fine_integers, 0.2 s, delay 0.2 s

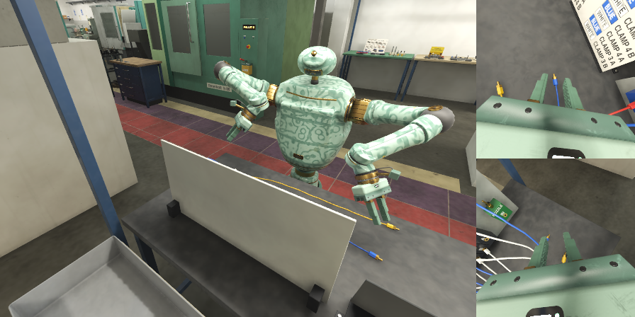R 472 -223 224, 46 -45 -76, -71 -71 0, 31. L 530 443 145, 31 56 -77, 87 -49 0, 31. Base. Camera 1230 405 701, -68 -52 -52, -60 80 -1
47205,-22261,22444,25213,-10431,9260,3087,53008,44325,14524,-22979,-13507,-8323,3088,0,0,0

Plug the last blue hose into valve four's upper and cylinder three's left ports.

49570,-23182,13636,24714,-11248,9114,3387,54554,45401,10065,-22537,-14020,-8131,3488,1,-1,0
